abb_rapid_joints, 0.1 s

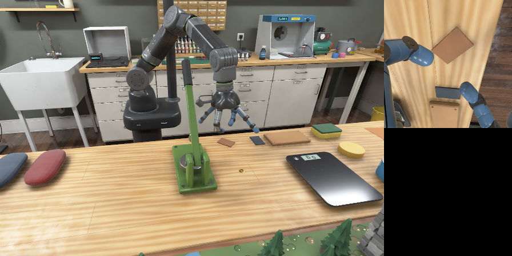R joints -77 35 -56 92 -146 -62 59, 462 323 62, 12 8 -99, -70 71 -2, 48, tips 0 -32 133, 115 0 129, 0 32 133, -115 0 129. Camera 1131 76 456, -86 15 -49, 17 99 0
MoveAbsJ [-76.7,35.2,-55.7,91.7,-146.1,-61.9,58.9], vmax, fine, tool0;
g_MoveTo 48.4;
Set_thumb [0.0,-32.2,132.6];
Set_index [115.0,0.0,128.5];
Set_middle [0.0,32.3,132.8];
Set_ring [-114.7,0.0,128.9];

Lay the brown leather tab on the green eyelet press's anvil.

MoveAbsJ [-76.0,36.2,-55.2,90.9,-145.9,-62.7,58.9], vmax, fine, tool0;
g_MoveTo 48.5;
Set_thumb [0.0,-32.5,132.2];
Set_index [115.0,0.0,128.6];
Set_ring [-113.9,0.0,128.8];
